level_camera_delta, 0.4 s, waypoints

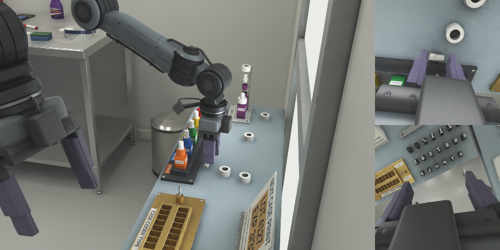R -160 314 398, 30 94 -17, -49 0 -87, 94. L 66 547 887, 0 100 0, -30 0 -95, 36. Base. Camera 586, 0 46 89, 100 -1 0

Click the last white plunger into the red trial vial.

L500525501 B500500500
